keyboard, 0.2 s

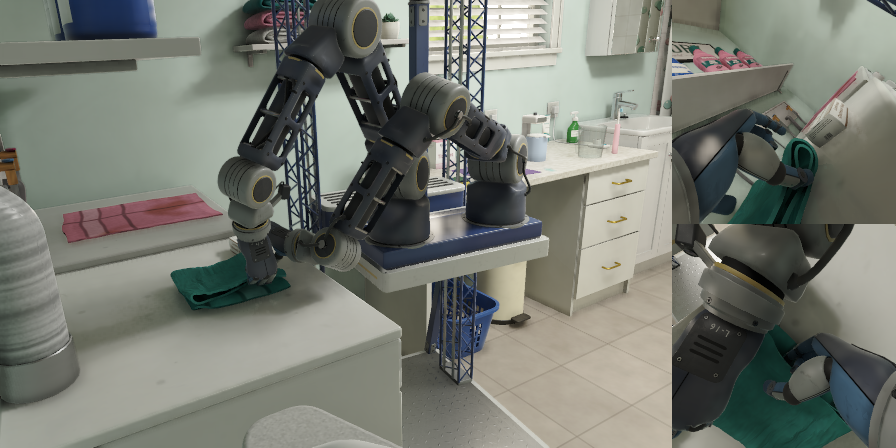R -172 390 923, -37 61 71, 40 79 -47, 14, tips 13 21 104, 12 58 105, 6 37 62, -8 34 55. L -182 387 1021, -61 67 43, 55 75 -38, 40, tips 13 -4 105, 12 -76 105, 5 -37 62, -8 -34 55. Camera 427, -1 31 95, 100 5 0

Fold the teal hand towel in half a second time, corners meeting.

R> x1 L> a2 s2 q7 z5
